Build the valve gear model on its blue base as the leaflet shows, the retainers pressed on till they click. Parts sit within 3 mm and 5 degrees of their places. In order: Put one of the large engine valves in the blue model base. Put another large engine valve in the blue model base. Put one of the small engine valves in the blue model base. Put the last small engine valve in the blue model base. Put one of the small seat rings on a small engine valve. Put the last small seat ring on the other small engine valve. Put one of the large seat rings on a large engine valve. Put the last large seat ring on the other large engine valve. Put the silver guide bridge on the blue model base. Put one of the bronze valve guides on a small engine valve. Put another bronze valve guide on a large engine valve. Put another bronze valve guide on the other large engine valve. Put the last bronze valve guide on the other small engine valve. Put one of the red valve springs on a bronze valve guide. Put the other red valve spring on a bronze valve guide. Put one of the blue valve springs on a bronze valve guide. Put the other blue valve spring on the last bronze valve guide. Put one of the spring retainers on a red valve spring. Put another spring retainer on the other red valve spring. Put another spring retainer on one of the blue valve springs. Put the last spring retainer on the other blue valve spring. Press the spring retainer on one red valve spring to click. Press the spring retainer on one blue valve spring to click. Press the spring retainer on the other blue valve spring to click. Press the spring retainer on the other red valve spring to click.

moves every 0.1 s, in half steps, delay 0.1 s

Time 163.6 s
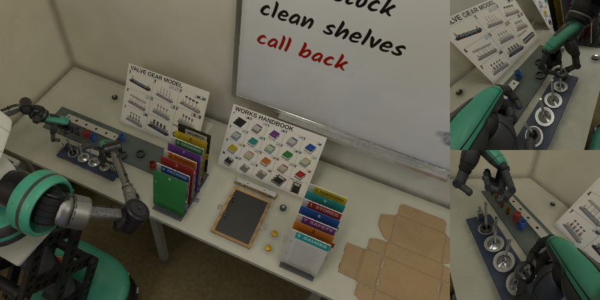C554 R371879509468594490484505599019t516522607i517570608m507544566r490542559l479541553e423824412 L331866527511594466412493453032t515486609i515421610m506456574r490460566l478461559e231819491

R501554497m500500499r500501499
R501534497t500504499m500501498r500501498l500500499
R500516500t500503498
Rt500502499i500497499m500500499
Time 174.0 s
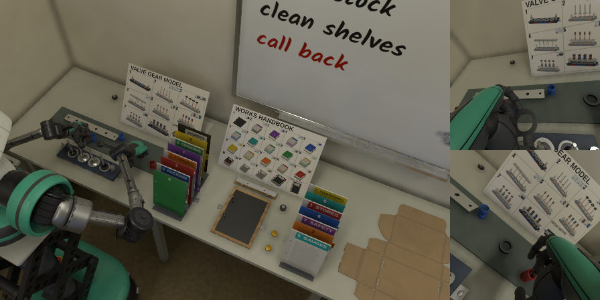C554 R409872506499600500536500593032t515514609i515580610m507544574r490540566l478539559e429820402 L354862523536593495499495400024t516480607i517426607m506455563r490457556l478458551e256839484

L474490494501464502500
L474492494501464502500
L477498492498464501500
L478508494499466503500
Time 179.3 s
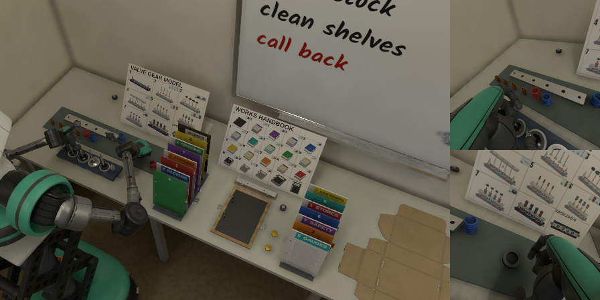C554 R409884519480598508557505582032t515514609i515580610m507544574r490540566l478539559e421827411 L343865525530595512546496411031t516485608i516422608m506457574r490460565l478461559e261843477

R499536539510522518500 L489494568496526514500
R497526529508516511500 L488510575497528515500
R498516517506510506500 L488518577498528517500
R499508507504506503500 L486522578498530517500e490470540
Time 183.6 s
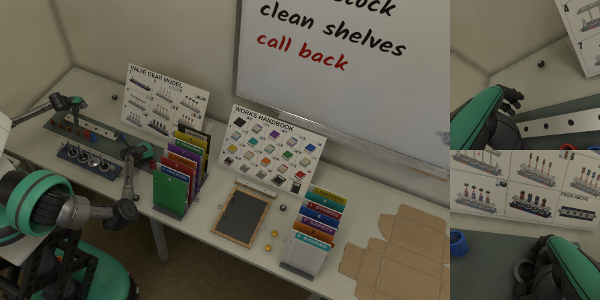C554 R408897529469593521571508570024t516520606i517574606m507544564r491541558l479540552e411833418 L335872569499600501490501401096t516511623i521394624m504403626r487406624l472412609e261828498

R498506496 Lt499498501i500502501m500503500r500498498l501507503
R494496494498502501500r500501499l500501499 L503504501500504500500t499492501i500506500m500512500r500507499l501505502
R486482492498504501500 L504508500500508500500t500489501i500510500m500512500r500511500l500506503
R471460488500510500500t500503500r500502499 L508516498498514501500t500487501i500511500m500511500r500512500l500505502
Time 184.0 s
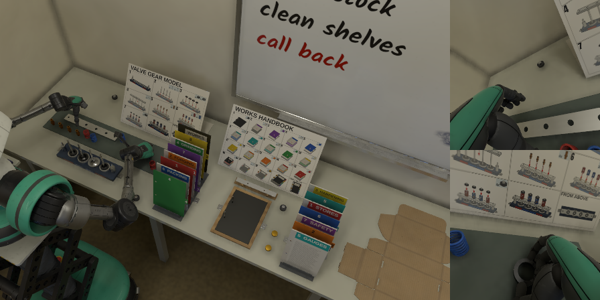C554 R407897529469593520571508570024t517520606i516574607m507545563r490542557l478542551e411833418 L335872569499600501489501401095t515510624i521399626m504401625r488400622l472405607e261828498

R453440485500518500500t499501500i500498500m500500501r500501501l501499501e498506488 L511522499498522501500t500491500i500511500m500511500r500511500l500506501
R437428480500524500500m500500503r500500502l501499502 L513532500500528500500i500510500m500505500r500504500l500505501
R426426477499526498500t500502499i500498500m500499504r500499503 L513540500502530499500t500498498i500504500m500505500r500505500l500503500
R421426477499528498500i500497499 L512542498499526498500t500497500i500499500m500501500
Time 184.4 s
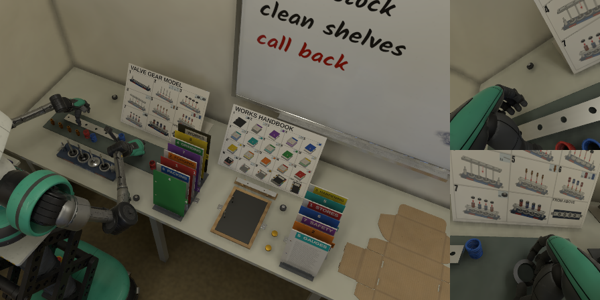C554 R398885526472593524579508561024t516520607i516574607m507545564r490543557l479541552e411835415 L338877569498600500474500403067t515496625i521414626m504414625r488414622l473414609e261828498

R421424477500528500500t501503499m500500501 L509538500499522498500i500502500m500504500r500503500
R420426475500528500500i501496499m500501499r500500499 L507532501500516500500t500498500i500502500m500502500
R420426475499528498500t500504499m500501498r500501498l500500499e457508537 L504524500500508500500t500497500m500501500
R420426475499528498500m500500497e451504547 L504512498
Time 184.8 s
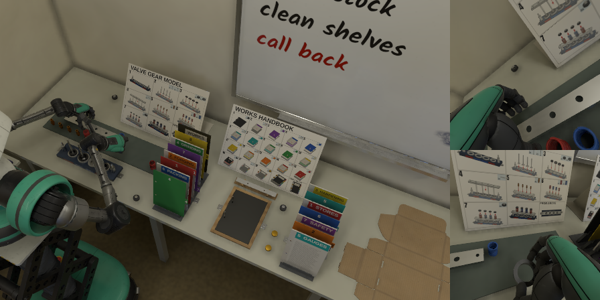C554 R382869521478593530590507543024t516520607i516573607m507544566r490542559l479541553e403839418 L340886569498600500458499409062t515493625i521416626m504417625r488416622l472414609e261829498

R421430477499528498500t500505499i500494499m500500498r500501498l500501498e443502549 Lt500499500i500501500m500501500
R427456478499526498500m500500498e441504541 Lt500495500i500503500m500502500
R435486481499522498500e446504527 Lt500501500i501500500m500500499
R452532487500516500500e460510506 Lt500496500i500502500m500501500
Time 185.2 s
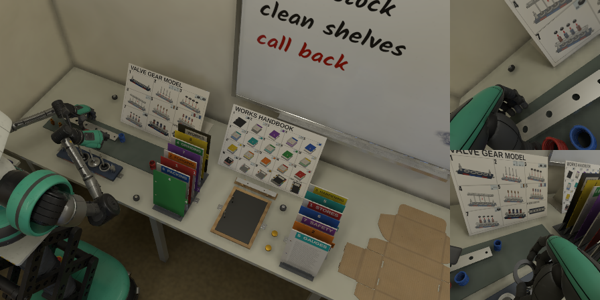C554 R366856516486593534597506524024t516520607i516573608m507545563r490543557l478542551e392840427 L340887569499600500457499410058t515491625i521417626m504417625r488416622l472414609e261829498

R470568491500510500500t501504499i501496499m500500501e474514487 Lt500501500i500499500m500499500
R485594494498506501500t500503499m500500502r500499501l500499502e485516476
R494600497t500504499r500499502e490514473 Lt500501500m500499500
R496598497e492512477
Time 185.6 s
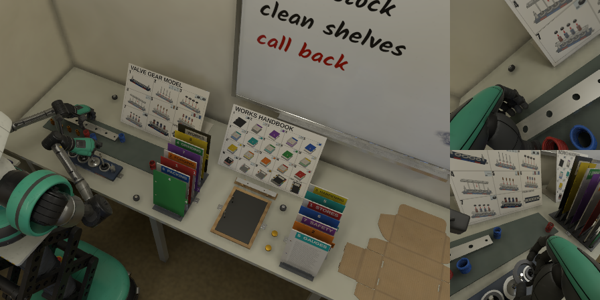C554 R358869514489593534599506515024t517520607i517573608m507545564r490543556l478542551e385842426 L340887569499600500457499410057t515489625i521418626m504417625r488416622l472414609e261829498

R497588499t500505498i500495498r499500500e493508483
R499566498m500500499l501500499e494506489
R499540498r500501498e496502493
R499518498
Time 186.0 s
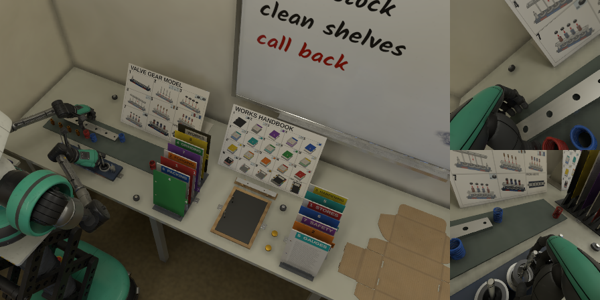C554 R358888514489593534599506515024t516520607i516573608m507545565r490542558l478541553e383844422 L340887569499600500457499410058t515490625i521417626m504417625r488416622l472414609e261829498

R500504500t500504499i500496498
Rt500503499i500497499m500500501r500500501l500500501
Rm500499503r500499502l500500502
Rr500499503l500499502
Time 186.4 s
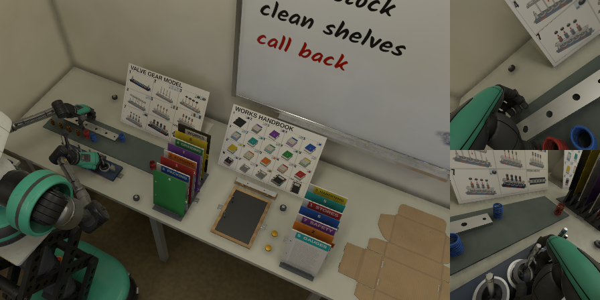C554 R358890514489593534599506515024t516520607i516573607m507545564r490543557l479541552e383844422 L340887569499600500457499410058t515490625i521417626m504417625r488416622l472414609e261829497

R502504504501502497500m500499503
R504508507503502496500
R501508506
R501506502
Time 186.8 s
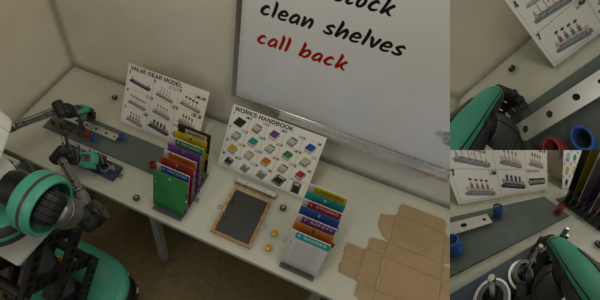C554 R358891515491593535599505514024t516520607i516573608m507543567r490542559l478540554e383844422 L340887569499600500457499410058t515490625i521417626m504417625r488416622l472414609e261829497

R497502499
R497502499
R497502499
hold
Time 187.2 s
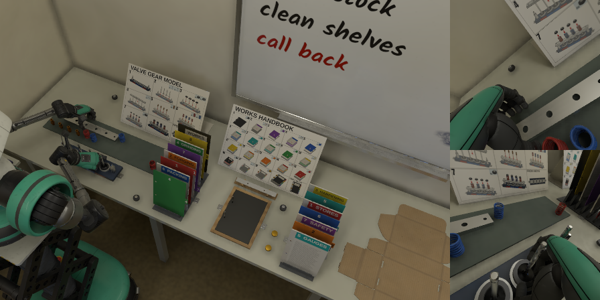C554 R358892515491593535599504514024t516520607i516573608m507543568r490542560l478540554e382844422 L340887569499600500457499410058t515490625i521417626m504417625r488416622l472414609e261829497

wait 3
Rt500501500i500498500
Rt499500500i500499500
Rt500499500i500501500
Rt499498500i500502500
Rt498497500i499503500
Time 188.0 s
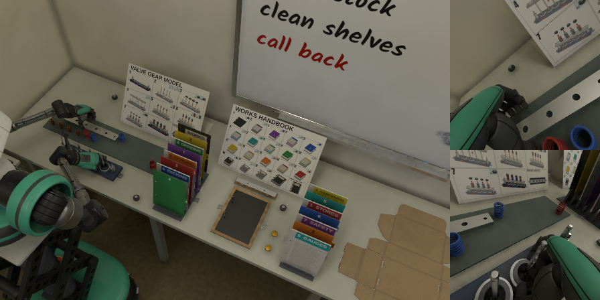C554 R358892515491593535599504514024t516519607i516574608m507543568r490542560l478540554e382844422 L340887569499600500457499410058t515490625i521417626m504417625r488416622l472414609e261829497

R500498500t499497500i499503499
R500492500t500497501i499504500m500500503r500500502l500500502
R500486500t501498501m500500505r500500503
R500480500m500500505r500501503
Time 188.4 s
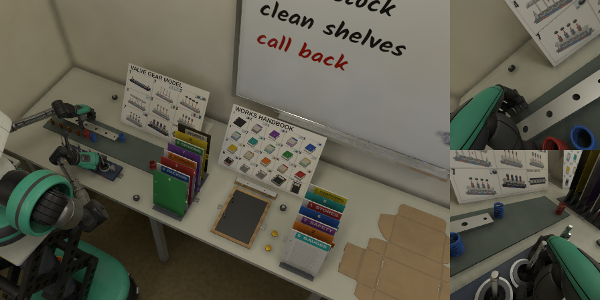C554 R358892515491593535599504514029t515516607i516577607m507543568r490542560l478540554e382844422 L340887569499600500457499410058t515490625i521417626m504417625r488416622l472414609e261829497

R500478500m500500504r500500502l500500502
R500486500r500500502
Rl500500502
Rr500500502l500500502
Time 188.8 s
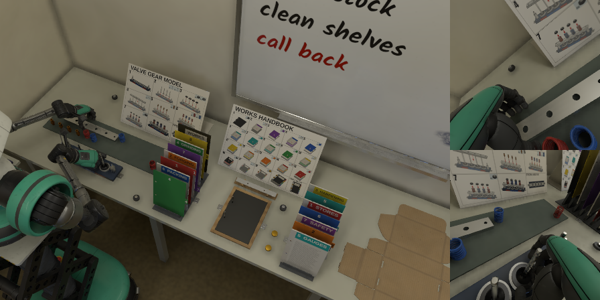C554 R358888515491593535599504514031t516515608i516579608m507543574r490542563l478540557e382844423 L340887569499600500457499410058t515490625i521417626m504417625r488416622l472414609e261829497

Rr500499501
R499496498 L500500500t500498500i500502500m500503500r500503500l500503500
R499486498r500499501l501499501 L498508501502502499500t500496500i500505500m500505500r500505500l500505500
R500472500 L499518503502504499500r500505500l500505500
R503446501 L498522501t500496500i500505500m500505500r500505500l500505500
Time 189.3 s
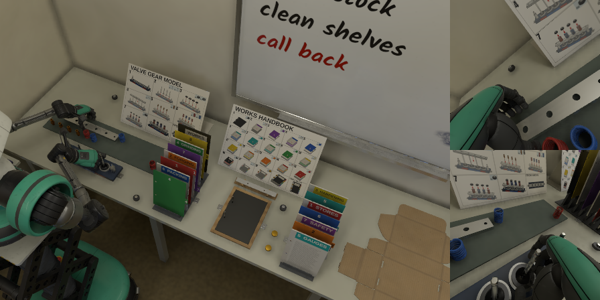C554 R357887515491593535599504514031t516515608i516579608m507543574r490541565l478540559e382844423 L340888569499600500457500410054t515488625i521419626m504419625r488419622l473417609e261829497

R504422500500498500500e513492516 L500520500t500496500i500505500m500505500r500505500l500505500
R513410500497496499500e522488520 L500514500t500496500i500506500m500505500r500505500l500505500
R524412498495492498500e527486520 L500508500t500496500i500506500m500505500r500505500l500505500
R545430498492486498500e539484508 Lt500495500i500506500m500505500r500505500l500505500
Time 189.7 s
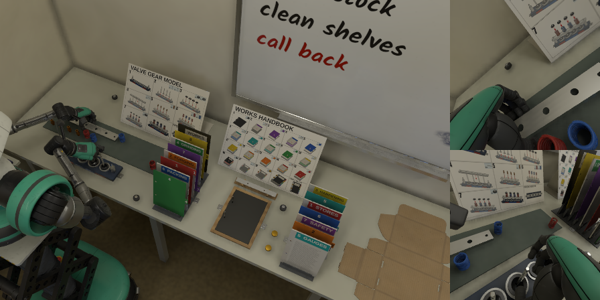C554 R359872515491593535599504516031t516515608i516579608m507543574r490540566l479539559e385843425 L340892569499600500456500410043t515484625i521426626m504425625r488425622l472423609e262830497

R564456500491480496500e553484496 Li500506500m500505500r500505500l500505500
R583486498488476495500e565486481 Lt500494500i500501500m499500500r500505500l500505500
R596508496485472494500e572484470 Lt500494500m500499500r500505500l500505500
R601516497486468492500e573480463 Lt500492499i500505499m500502500r500506500l500506500
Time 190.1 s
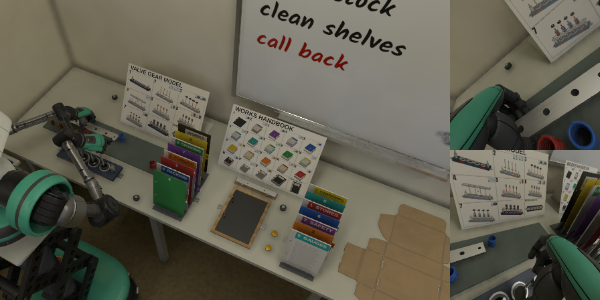C554 R372862514489596526596503529031t516515608i516579608m507543574r490540566l479539559e396839424 L340892569499600501456500410036t515481625i521430626m504430625r488431622l472429609e262830497

R601520497486468492500e570476462 Lt501482496i500511498m500506499r500503499l500504500
R603522496486468492500e566472462 Lt502472492i500516496m500508498r500505498
R603522496488468491500e561470462 Lt502469490i499516495m500507497r500506498
R601520497490470490500e555468463 Lt502469490i499517495m500508497r500505499l500502500
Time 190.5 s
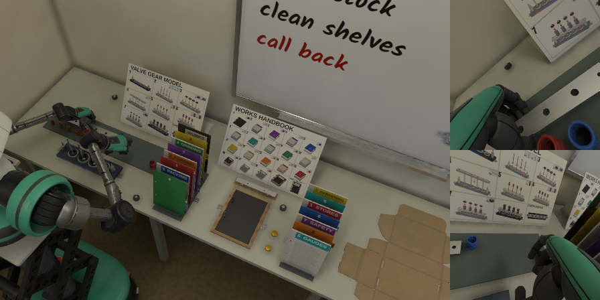C554 R394866512490599513586502550031t516515608i516579608m507543574r490540566l479539559e411834416 L340892569499600500455500410033t515479625i521432626m504431625r487432622l472434609e262830497

R598520497490470490500e548468467
R593518495492472489500e541468471
R581518494493474488500 Lm501508498
R558512498495480491500
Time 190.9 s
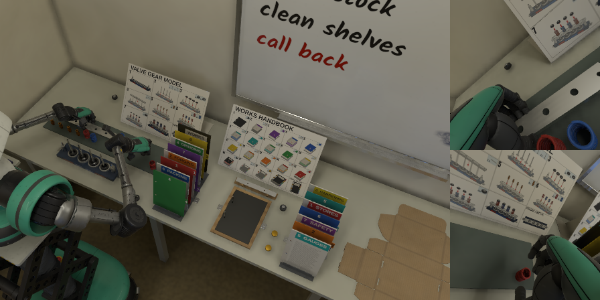C554 R415871511496600503573501568031t516515608i516579608m507543574r490540566l479539559e421827409 L340892569499600501455500411032t515479625i521432626m503431625r487432622l472436609e262830497

R536508499497488495500
R518504499
hold
hold
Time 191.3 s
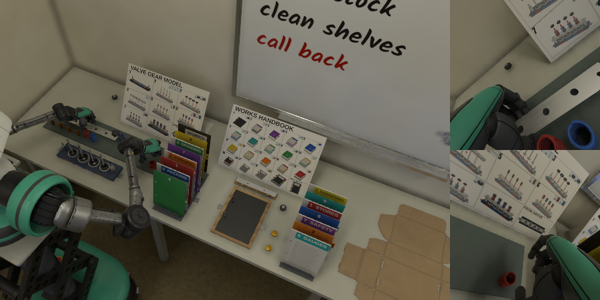C554 R425873510500600500565500576031t516515608i516579608m507543574r490540566l479539559e425825407 L340892569499600501455500411032t515479625i521432626m504432625r487432622l472436609e262830497

hold
hold
hold
R498500501
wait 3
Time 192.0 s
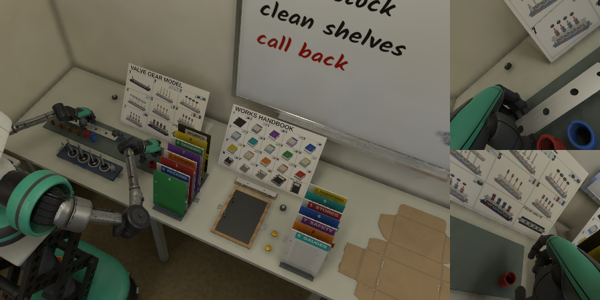C554 R425873510500600501566500575031t516515608i516579608m507543574r490540566l479539559e425825407 L340892569499600501455500411032t515479625i521432626m504432625r487432622l472436609e262830497

L500490500
L499474498
R500500500 L500446496e483486511
L503426489e477482512
L505414472
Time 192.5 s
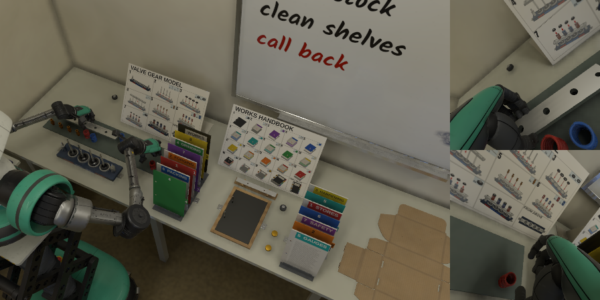C554 R425873510500600500566500575031t516515608i516579608m507543574r490540566l479539559e425825407 L340889569499600500456500410032t516479624i521431626m504431625r487432622l472436609e260829498

L508418452
L511432432
L515448414
L515460403
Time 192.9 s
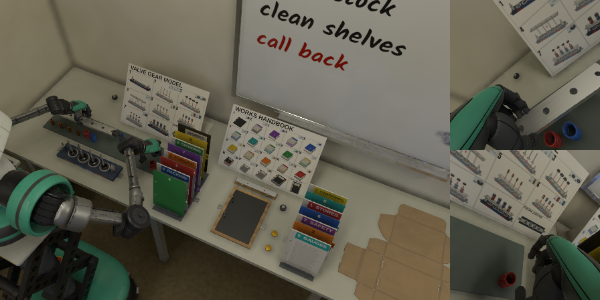C554 R425873510500600500566500575031t516515608i516579608m507543574r490540566l479539559e425825407 L342871559499600501456501410032t516478624i521431626m504431625r487432622l472436609e255827498

L517464397498502501500
L518468395
L517472397t500470491i500518495m500509497r501505498e500510488
L516480407
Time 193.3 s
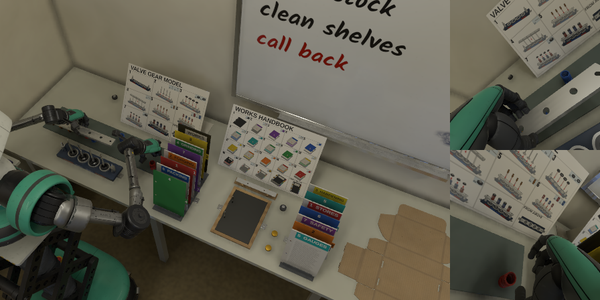C554 R425873510500600500566500575031t516515608i516579608m507543574r490540566l479539559e425825407 L345864538499600501455501411032t516478624i521431626m504431625r487432622l472436609e252830494

L512488423
L509496445
L505498468r500504499
hold
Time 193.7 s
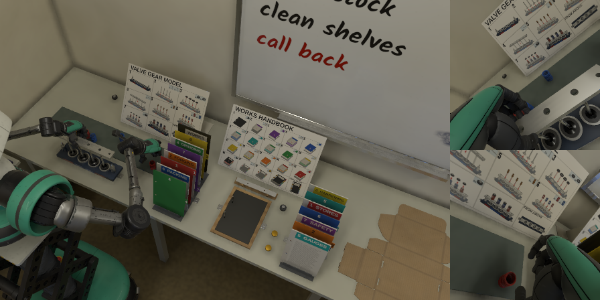C554 R425873510500600500566500575031t516515608i516579608m507543574r490540566l479539559e424825407 L347861521499600501455500411032t516479625i522432626m504432625r488432621l472436609e253832492

L502498495
hold
hold
L497500499500502496500
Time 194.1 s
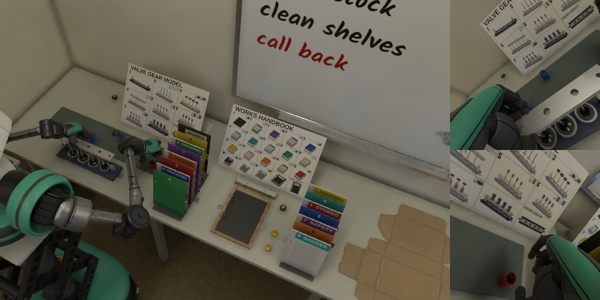C554 R425873510500600500566500575031t516515608i516579608m507543574r490540566l479539559e424825407 L348861520499600501455500411032t516479625i522432626m504432625r487432621l472436609e254833491

L497504499501504493500
L497508499502504495500
L498512501
L500522500
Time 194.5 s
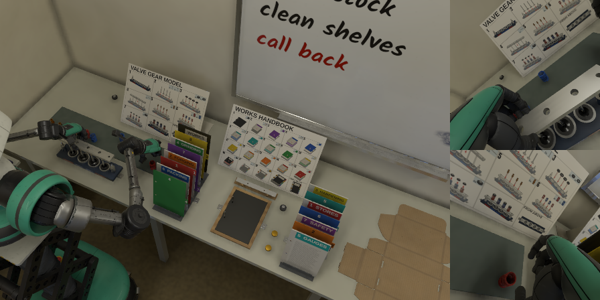C554 R425873510500600500566500575031t516515608i516579608m507543574r490540566l479539559e424825407 L347863520502600501453502412032t516479625i522432626m504432625r487432621l472436609e251833490

L502530499
L500532500t499470491i499518494
L500532500
L499528498
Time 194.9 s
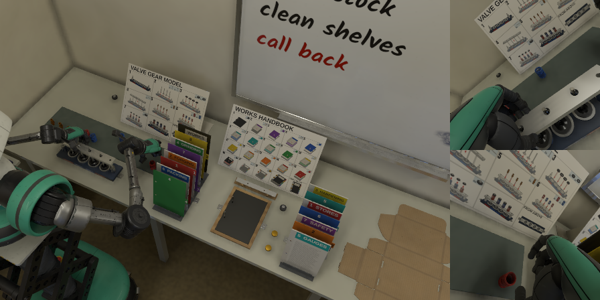C554 R425873510500600500566500575031t516515608i516579608m507543574r490540566l479539559e424825407 L347870520502600501453502412032t516479625i521432626m504432625r487432621l472436609e250834489

L499520498
L500508500
hold
hold
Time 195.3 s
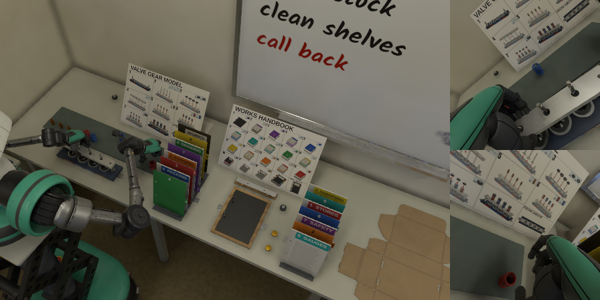C554 R425873510500600500566500575031t516515608i516579608m507543574r490540566l479539559e424825407 L347874520502600501453502412032t515479625i521432626m504432625r487432621l472436609e250834487

hold
L498498501499496498500
L498500501
L500504500497496499500
L500508500
L500508500499500498500
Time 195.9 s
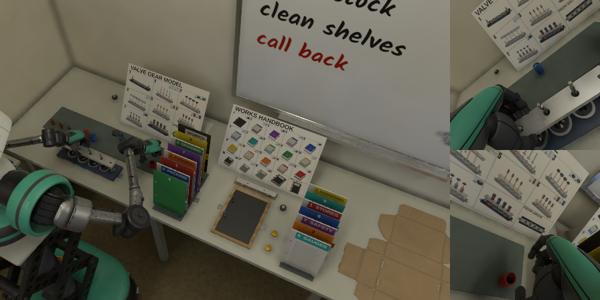C554 R425873510500600500566500575031t516515608i516579608m507543574r490540566l479539559e424825407 L347875520503600500455501411032t515479625i521432626m504432625r487432621l472436609e250835487

L499508498
L499508498
L500508500
L500508500
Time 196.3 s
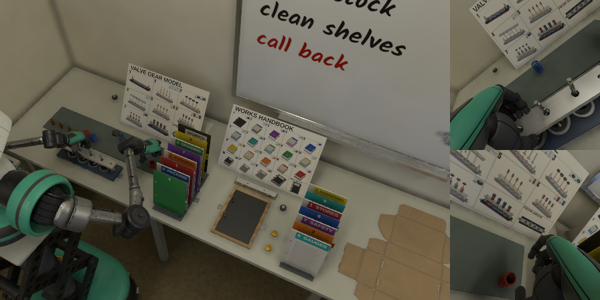C554 R425873510500600500566500575031t516515608i516579608m507543574r490540566l479539559e424825407 L347877520503600500455501411032t515479625i521432626m504432625r487432621l472436609e250835486

L500510500t501470491r501503499
L500510500e499498503
L500508500e500498504
L500504500
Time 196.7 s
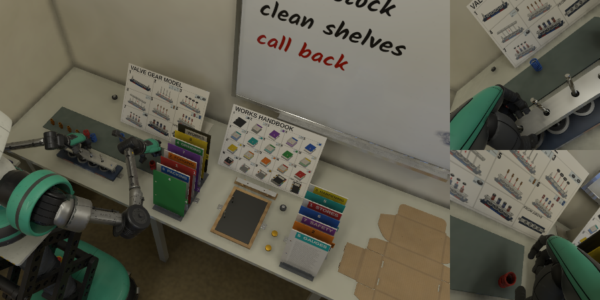C554 R425873510500600500566500575031t516515608i516579608m507543574r490540566l479539559e424825407 L347880520503600500455501411032t515479625i521432626m504432625r488432621l472436609e250835486

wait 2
Lt501471492i499517495r500503500
Lt500486497i499508498m500504498r500501500
Lt500501500i500499500m500500501r500500499
Lm500499500r500499500l500499500
L499498498t500501500i501498500m500498500r500498500l500498500
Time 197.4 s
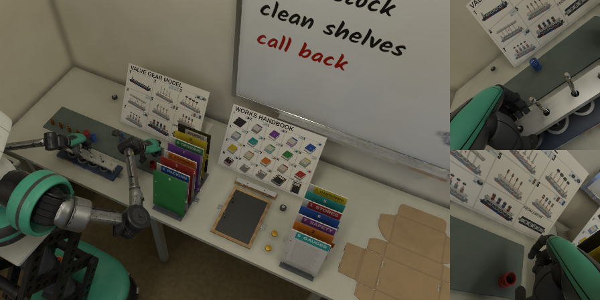C554 R425873510500600501566500575031t516515608i516579608m507543574r490540566l479539559e425825407 L347881520503600500455501411034t515480625i521431626m504431625r488431622l472436609e250835486

L497490499t500501500i500498500m500498500r500497500l500497500
L496478502t500503500i500497500m500497500r500497500l500496500
L496460505t500506500i500492500m500493500r500492500l500488500
L493446508500498500500t500503500i500493500r500494500l500487500
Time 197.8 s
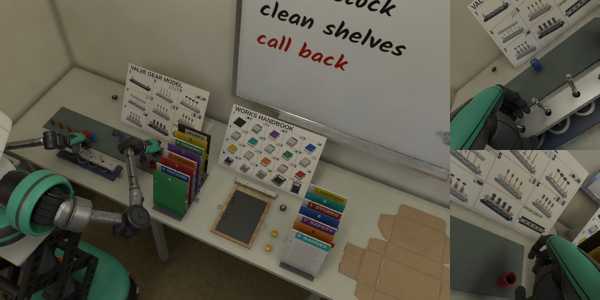C554 R425873510500600501566500575031t516515608i516579608m507543574r490540566l479539559e425825407 L347878520503600500455501411038t515482625i521428626m504429626r488428621l472433609e249835486

L484446516i500496500l500489500
L476458522501496502500t500499500
L471488530
L470516532500496500500
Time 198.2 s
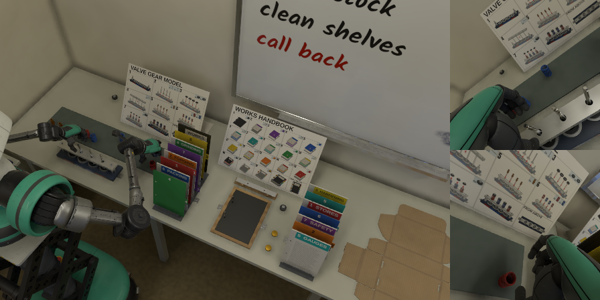C554 R425873510500600501566500575031t516515608i516579608m507543574r490540566l479539559e425825407 L344868523503600500457502410048t515485625i521422626m504422626r488422621l472420609e247832489

L471540530500494500500t500499500
L477548521
L484540513500498500500
L491526509e493496499
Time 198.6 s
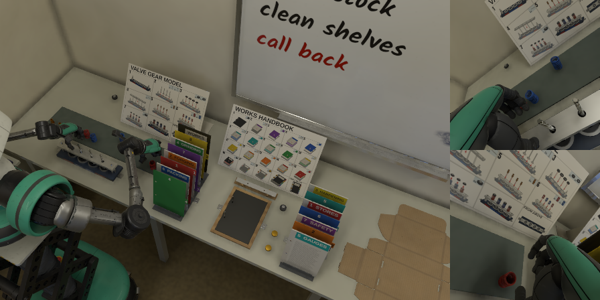C554 R425873510500600501566500575031t516515608i516579608m507543574r490540566l479539559e425825407 L338875529503600501460502409047t515484625i521422626m504422626r488422621l472420609e243831488

L496512505
hold
hold
hold
Lt499502500i499496500m501505498r500501500
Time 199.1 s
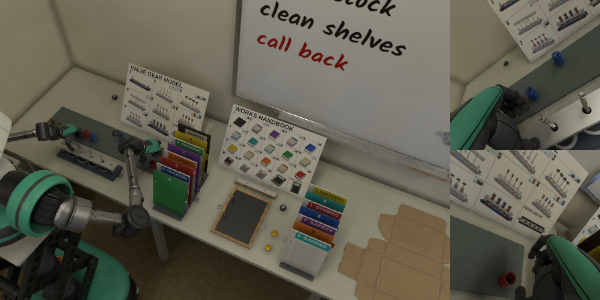C554 R425873510500600501566500575031t516515608i516579608m507543574r490540566l479539559e425825407 L337878531503600500460502408048t516485625i521422626m504422626r488422621l472420609e242831488

Lt499511501i497487501m501520487r500512496l502507499
L499506498500500500500t500517501i496479500m501529471r501533476l505526492
L499506498t500521499i495480498m502528457r502536457l507541471
Lt500520497i496485497m501514463r500524453l505532456
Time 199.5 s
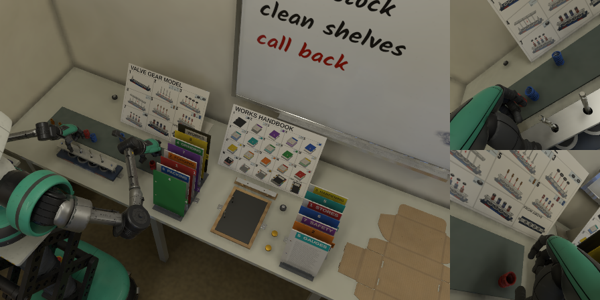C554 R425873510500600501566500575031t516515608i516579608m507543574r490540566l479539559e425825407 L337878531503600500460501408055t515496626i518405627m505447605r490446608l475437606e242831488

Lm500505479r500507470l502515460
Lm501502493r501498488l500501478
Lm500501497r501499496l501500495
Lm501500498r501500498l501500498
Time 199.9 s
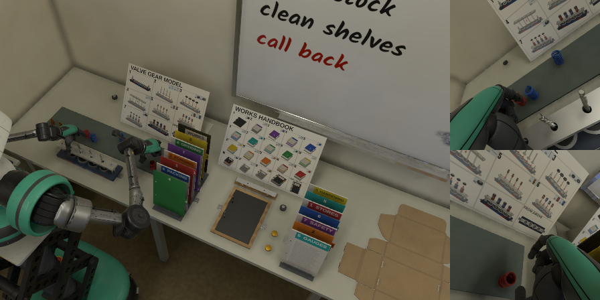C554 R425873510500600501566500575031t516515608i516579608m507543574r490540566l479539559e425825407 L337878531503600500460501408071t515512623i515395624m506457576r489460569l478461561e242831487

Lr500500498e502506492
Lr500500498e509522475
Lr500500499e515534460
Le519536455
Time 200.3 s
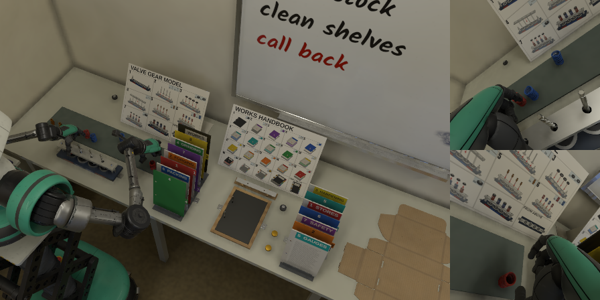C554 R425873510500600501566500575031t516515608i516579608m507543574r490540566l479539559e425825407 L337878531503600500460501408072t515513623i515395624m506457574r490460567l479462560e243833485

Le517530461
hold
hold
hold
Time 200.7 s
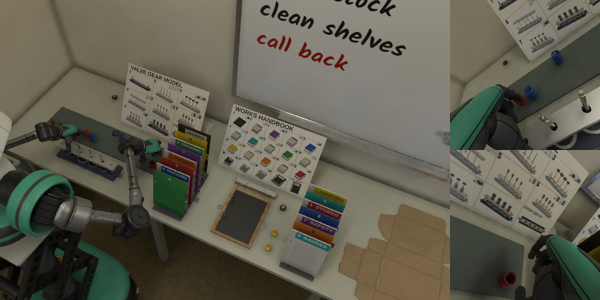C554 R425873510500600501566500575031t516515608i516579608m507543574r490540566l479539559e425825407 L337878531503600500460501408072t515513623i515395624m506457574r490460566l479462560e246839478

L498488501t500496501i500509501
L498474501t500490502i500515502
L498452501t500488501i500516497
L496434505500498500500t500487500i500513491
